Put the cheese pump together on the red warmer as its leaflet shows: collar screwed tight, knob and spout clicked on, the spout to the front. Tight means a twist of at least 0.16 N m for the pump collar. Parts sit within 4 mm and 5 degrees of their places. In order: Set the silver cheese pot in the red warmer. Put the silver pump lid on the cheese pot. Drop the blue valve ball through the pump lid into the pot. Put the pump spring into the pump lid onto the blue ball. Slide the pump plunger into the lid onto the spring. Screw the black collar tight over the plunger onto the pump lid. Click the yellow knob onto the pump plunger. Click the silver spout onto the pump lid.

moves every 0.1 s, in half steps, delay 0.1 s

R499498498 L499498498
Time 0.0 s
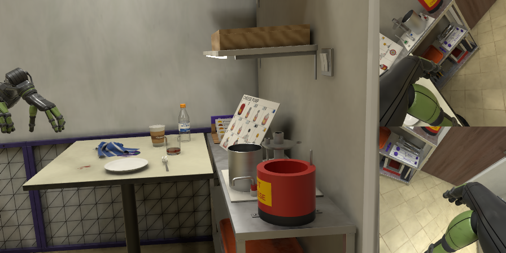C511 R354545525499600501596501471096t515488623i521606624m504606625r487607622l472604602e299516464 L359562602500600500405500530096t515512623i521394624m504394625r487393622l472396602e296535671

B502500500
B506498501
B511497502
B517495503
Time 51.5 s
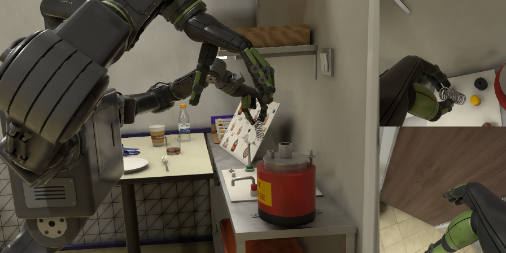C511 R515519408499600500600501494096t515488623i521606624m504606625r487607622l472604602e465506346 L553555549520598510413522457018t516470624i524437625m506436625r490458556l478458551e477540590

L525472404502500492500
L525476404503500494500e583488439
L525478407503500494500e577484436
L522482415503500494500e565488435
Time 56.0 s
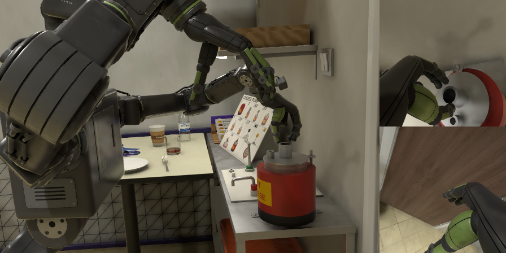C511 R515519407499600500600501494096t515488623i521606624m504606625r487607622l472604602e465506346 L566565520499600499411498455034t515477624i524429625m506429625r491460564l478461557e502540568

L494492547502502499500t500495499m500503499
L489502572502502499500t500501501m500501501
L486510592504502500500t500495499i500502499m500503499r500500499l500500499
L486514601506502499500t500502501i501500500m500500501r499500500l501500500e441502555
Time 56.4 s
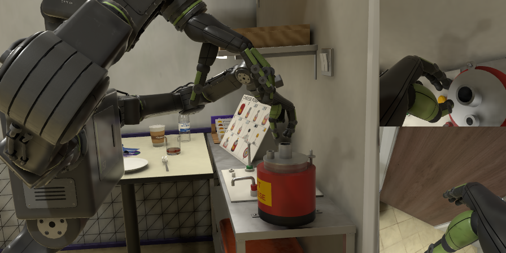C511 R515519407499600500600501494096t515488623i521606624m504606625r487607622l472604602e465506346 L565564529499600501410499456024t515472624i524433625m506433625r491460566l478461560e497540574

L486516601506502499500i500499500m500499500e437500552
L486516601506502499500
L486518601506502499500
L486518601506502499500
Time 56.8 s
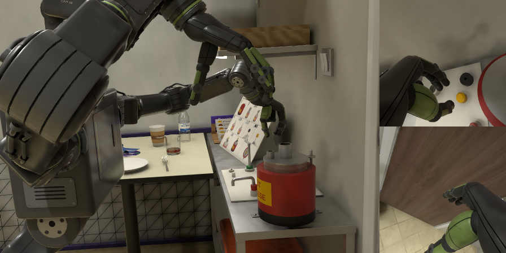C511 R515519408499600500600501494096t515488623i521606624m504606625r487607622l472604602e465506346 L563567552499600506410502457026t515473625i524432625m506433625r490460566l479461559e484541585

L485518599509502500500
L487518598509502500500
L488516600508502498500
L485516599508502498500
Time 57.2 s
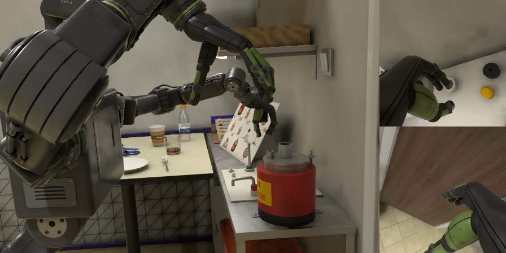C511 R515519408499600500600501494096t515488623i521606624m504606625r487607622l472604602e465506346 L561572575500599512409504459026t515473625i524432625m506432625r490460566l479461559e471541592

L485516599511504499500
L485516599511504499500
L485520597511504499500
L485520594511504499500
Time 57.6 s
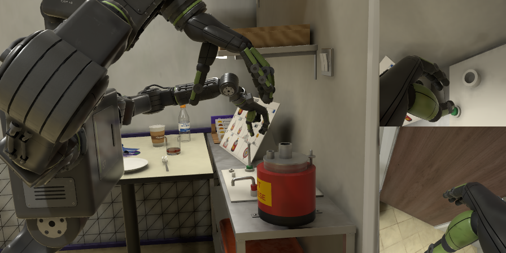C511 R515519408499600500600501494096t515488623i521606624m504606625r487607622l472604602e465506346 L559577600501598519408508462026t515473625i524432625m506432625r490460566l479461559e460541596

L487522594511504496500
L488524586511502496500
L489522563509502500500
L493516538506502499500
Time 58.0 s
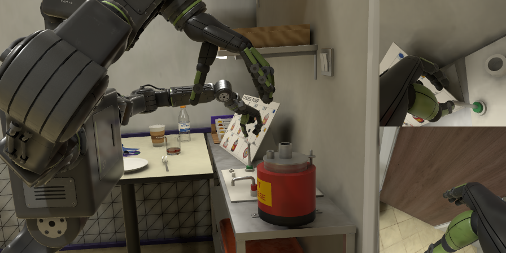C511 R515519408499600500600501494096t515488623i521606624m504606625r487607622l472604602e465506346 L557583620503596527407513465026t515473625i524432625m506432625r490460566l479461559e456540597

L497508515
hold
hold
hold
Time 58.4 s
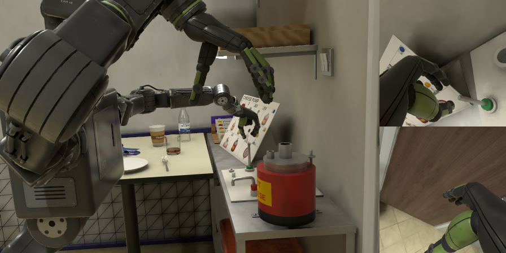C511 R515519408499600500600501494096t515488623i521606624m504606625r487607622l472604602e465506346 L556584624504596529407514466026t515474625i524432625m506432625r490460566l479461559e455540598

hold
hold
L500496496
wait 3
L494508494
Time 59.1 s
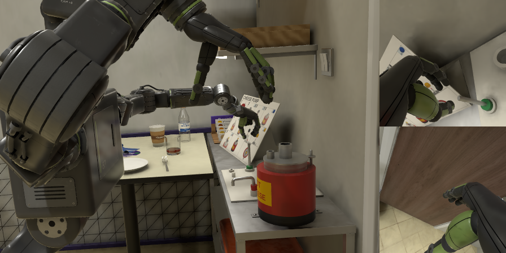C511 R515519408499600500600501494096t515488623i521606624m504606625r487607622l472604602e465506346 L556584623504596529407514466026t515474625i524432625m506432625r490460566l479461559e456540597

L493522490
L493532492
L494536494
L495532496503500501500
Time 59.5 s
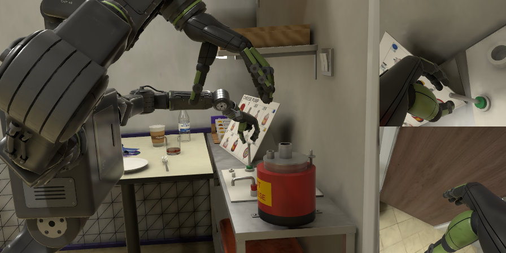C511 R515519408499600500600501494096t515488623i521606624m504606625r487607622l472604602e465506346 L555590622504596528407514466026t515473625i524432625m506432625r490460566l479461559e455541598

L498524496
L498512496500500500500
L499502498
hold
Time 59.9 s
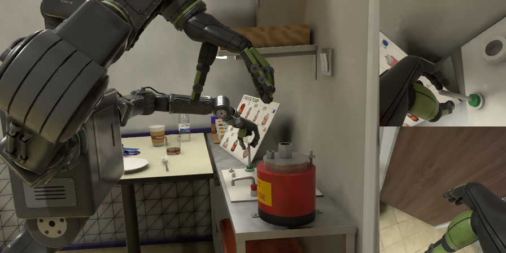C511 R515519408499600500600501494096t515488623i521606624m504606625r487607622l472604602e465506346 L555595622503596529407514466026t515474625i524432625m506432625r490460566l479461559e455542598

Lt500494499i500504500m500505500
hold
Lt500495500i500504500m500505500
Lt500497500i500504500m500505500
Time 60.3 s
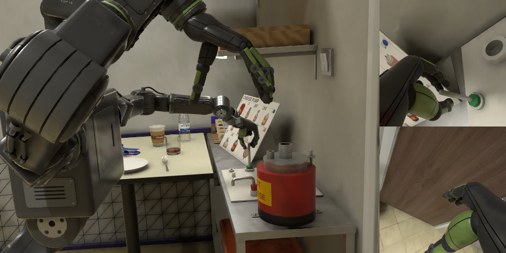C511 R515519408499600500600501494096t515488623i521606624m504606625r487607622l472604602e465506346 L555595622503596529407514466016t515468624i524436625m506437625r490460566l479461559e455542598

Lt500497500i500504500m500505500
Lt500496500i500504500m500505500
Li500504500m500505500
Lt500496500i500504500m500505500
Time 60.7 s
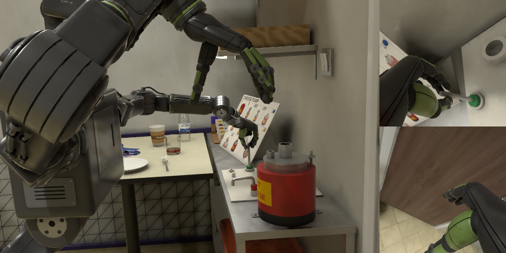C511 R515519408499600500600501494096t515488623i521606624m504606625r487607622l472604602e465506346 L555595622503596529407514466008t515465624i524441625m506443625r490460566l479461559e455542598

Lt500496500i500505500m500503500
Lt500501500i500505500m500500499
Li500505500
Lt500496499i500501500m500503499
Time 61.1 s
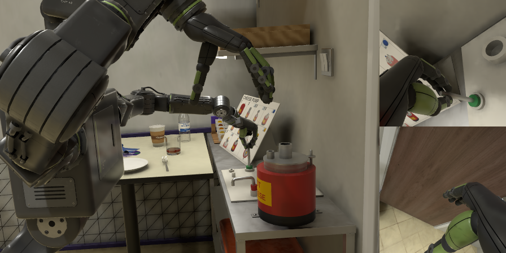C511 R515519408499600500600501494096t515488623i521606624m504606625r487607622l472604602e465506346 L555595622503596529407514466004t516464625i524446626m506444626r490460566l479461559e455542598

Lt500490498i499501499m500505499r500500499l500500499
Lr500500497l500500497
L499494498i499502499m500505498
L498480496i499503499r500500497l501500497
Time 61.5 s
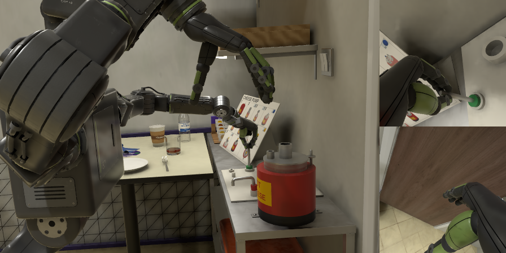C511 R515519408499600500600501494096t515488623i521606624m504606625r487607622l472604602e465506346 L555595622503596529407513466002t516462625i523446625m507444626r490460563l479461557e455542598

L499462494r500500497
L500452475500500496500l501499498
L501448452501500493500t500492497r500500497l500499498
L500440429501500493500t500491497i500504499m499506498l500499498
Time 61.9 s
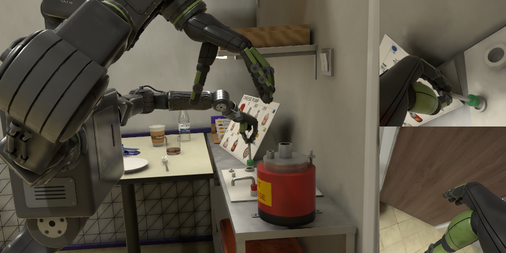C511 R515519408499600500600501494096t515488623i521606624m504606625r487607622l472604602e465506346 L555588618505596529407515466002t516462625i523446625m507445626r490460561l479460555e454541598

L502436415501500493500t500490496i500504498m499507497r500499497l500499498
L503436410501500490500l500499498
L503438410501500490500r500499498
L503438410501500493500r500499498l500499499e523498497
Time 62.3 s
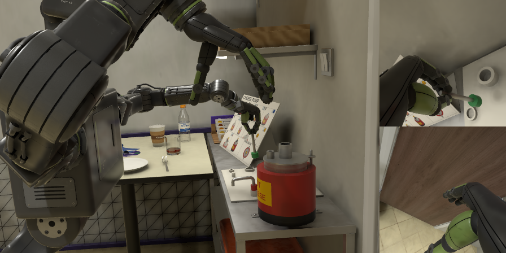C511 R515519408499600500600501494096t515488623i521606624m504606625r487607622l472604602e465506346 L556573598513595530409523466000t516461624i524447625m506445626r490459557l478459552e454539598

L503436410501502493500l500499499e529496495
Re504506500 L504432411500502491500e536496492
L501432413501500493500t500491497r500498499
L501436410499500494500
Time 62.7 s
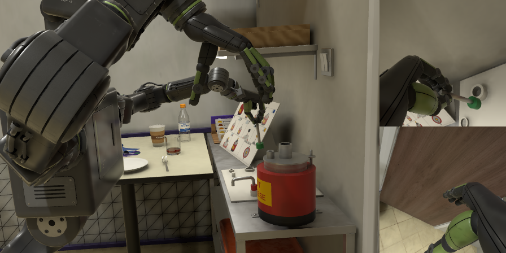C511 R515519408499600500600501494096t515488623i521606624m504606625r487607622l472604602e465506346 L557559579519593530410529467000t516461624i524446625m506446626r490458556l478458551e462539596

L503444405499500494500
L506454401501500493500
L506462399501500493500e575492466
L504466395501500493500e577490458
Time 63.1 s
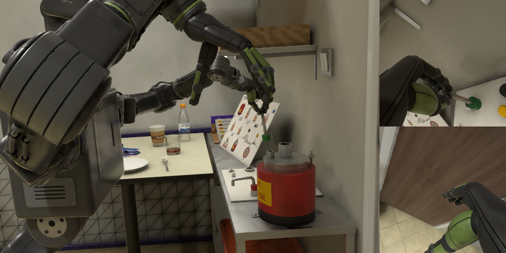C511 R515519408499600500600501494096t515488623i521606624m504606625r487607622l472604602e465506346 L558549560523593530412533467000t516461624i524446625m506446626r490457556l478458551e473539591

L504468395501502493500e577490449
L506470394502502495500e577488445
L506472394502500495500e577482436
L505476397499500494500e571482430
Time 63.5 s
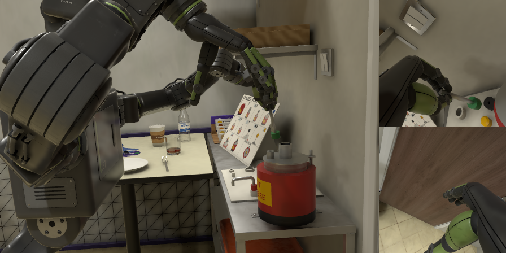C511 R516519408499600500600501494096t515488623i521606624m504606625r487607622l472604602e465506346 L559543537528591530413538468000t516461624i524446625m506446626r490457556l478458551e490536580

L505480404499500494500e556468435
L504488427e536462453
L500496454501500497500e520468469
L500500479e508486486
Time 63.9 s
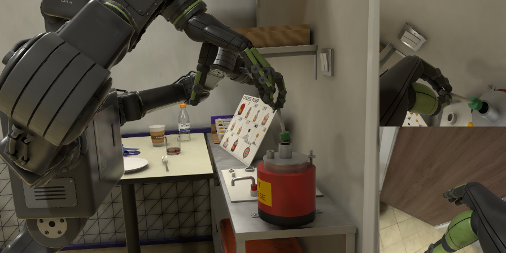C511 R515519407499600500600501494096t515488623i521606624m504606625r487607622l472604602e465506346 L560540518531590531415541468000t516461624i524446625m506446626r490457556l478458551e503528565

Le501494497
hold
hold
hold
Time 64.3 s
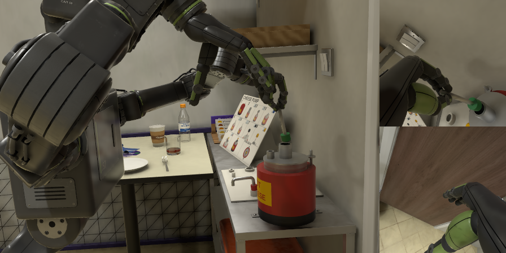C511 R515519408499600500600501494096t515488623i521606624m504606625r487607622l472604602e465506346 L561540517531590530415541468000t516461624i524446625m506446626r490457556l478458551e503527565

hold
L496498502
hold
hold
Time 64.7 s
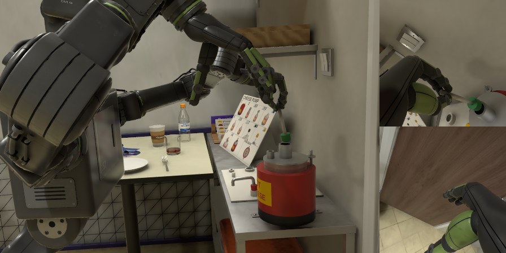C511 R515519407499600500600501494096t515488623i521606624m504606625r487607622l472604602e465506346 L561540517531590530415541468000t516461624i524446625m506446626r490457556l478458551e503527565

hold
L496502500502500499500
L494508501504500498500e498496501
L496510500e496490502
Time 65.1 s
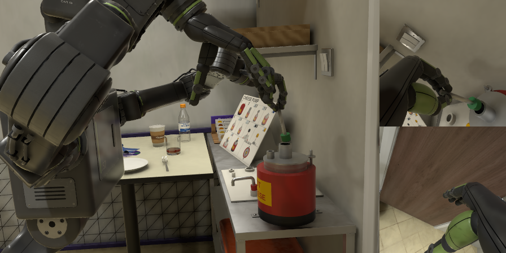C511 R515519407499600500600501494096t515488623i521606624m504606625r487607622l472604602e465506346 L560541517532590531415541468000t516461624i524446625m506446626r490457556l478458551e503528565

L497506499e496490502
L496506500e496490502
L496504502e496490502
L498500501499500503500e496488502
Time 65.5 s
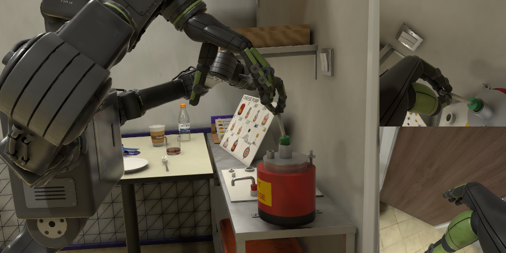C511 R515519407499600500600501494096t515488623i521606624m504606625r487607622l472604602e465506346 L560543517532589532415542468000t516461624i524446625m506446626r490457556l478458551e502525566

L501500502498500508500e497486499
L509498504494500515500e496480500
L518496508491500521500e496476497
L524498510490500524500e500484496
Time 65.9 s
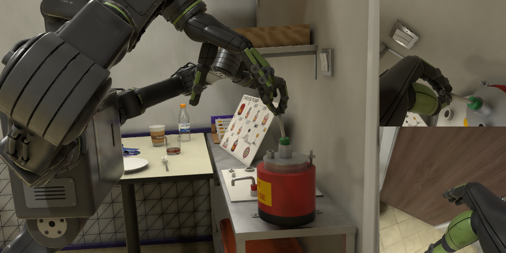C511 R515519407499600500600501494096t515488623i521606624m504606625r487607622l472604602e465506346 L562544518522593528411531467000t516461624i524446625m506446626r490457556l478458551e501521566

L524498510491500521500
L515500508494500515500
L507502505
hold
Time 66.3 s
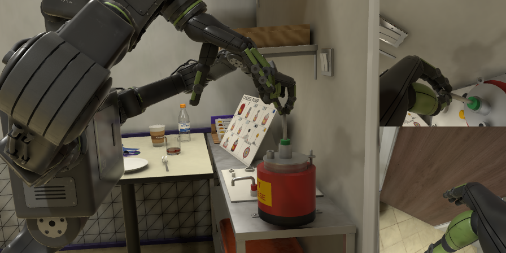C511 R516519407499600500600501494096t515488623i521606624m504606625r487607622l472604602e465506346 L566544519511596524408519466000t516461624i524446625m506446626r490457556l478458551e502520565

L498498501500500500500
hold
hold
L497510499
L497522499
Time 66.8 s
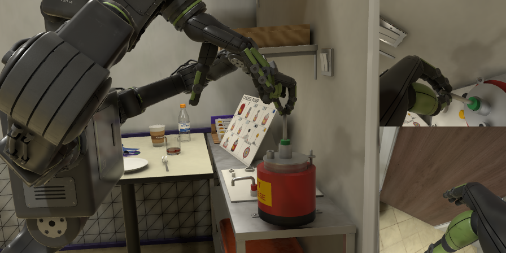C511 R515519407499600500600501494096t515488623i521606624m504606625r487607622l472604602e465506346 L566544519511596524408519466000t516461624i524446625m506446626r490457556l478458551e502520565

L496534500
L498540501500500500500t499492498m499507497
L498540501
L498534501
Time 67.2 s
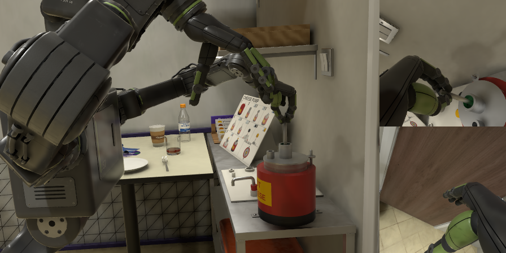C511 R515519407499600500600501494096t515488623i521606624m504606625r487607622l472604602e465506346 L566552519511596524408519466000t516461624i524446625m506446626r490457556l478458551e502524566

L498528501t500490497m500505497
L497520499
L497510499t500496498i499499500m501500498r500501502l500501501
Lt499506500i500492501m501492500r500502506l501501503
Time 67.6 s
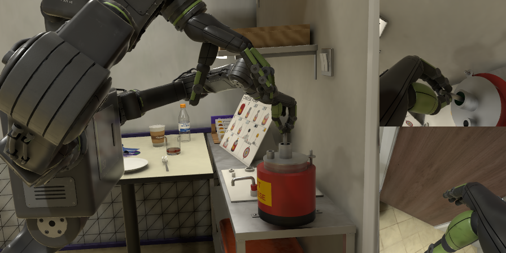C511 R515519407499600500600501494096t515488623i521606624m504606625r487607622l472604602e465506346 L566559519511596524408519466000t516460624i524446625m506446626r490457556l478458551e502528566

Lt499513500i501487500m500487499r500501506l501503506
Lt499515501i501488500m500488500r500501504l501502507
L498498501t500509500i499493500r500500502
Lr500500502l500500502
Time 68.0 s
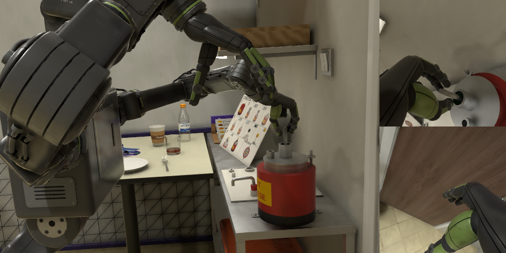C511 R515519407499600500600501494096t515488623i521606624m504606625r487607622l472604602e465506346 L566559519511596524408519466022t515471624i525434625m506434625r490458562l479461557e502528566

Ll500500501
L498494501r500500502
L498480501e497482499
L498464501t500506500i500494500m500494500r500501501e498478496
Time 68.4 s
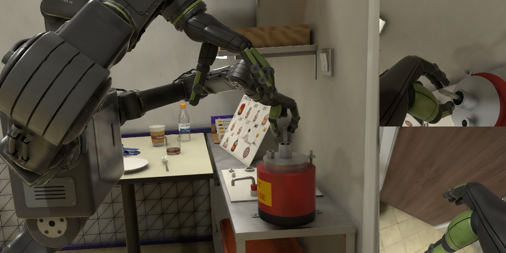C511 R515519407499600500600501494096t515488623i521606624m504606625r487607622l472604602e465506346 L566559519511596524408519466028t515475624i523432625m506431625r490459564l479461559e502528567

L499458507498500501500t500518500i500482500m500482500r500501501
L506464519498498501500t500519500i500482500m500482500
L520474546496494502500t500513500
L531490570494490501500r500500501
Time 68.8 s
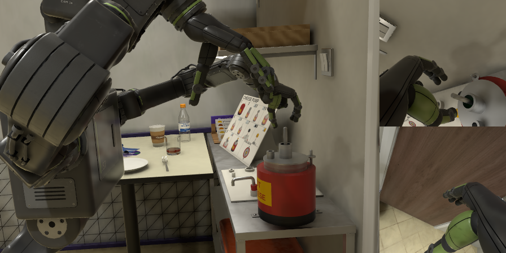C511 R515519407499600500600501494096t515488623i521606624m504606625r487607622l472604602e465506346 L566551521510597524408518465058t515489624i523416626m507416625r490459565l479461559e501524567

L536512583494488501500
L537532585494488501500
L533552578491488500500e480524527
L526570565491488500500e483530523
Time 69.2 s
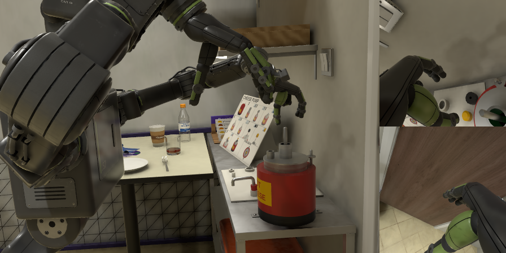C511 R515519408499600500600501494096t515488623i521606624m504606625r487607622l472604602e465506346 L576555539506598519412514456068t515495624i523412625m507412625r490460566l479461559e497528573

L521582552491486500500e492534514
L518588542491486500500e494536510
L516592537491486500500e499536503
L516594537491484500500e501534497
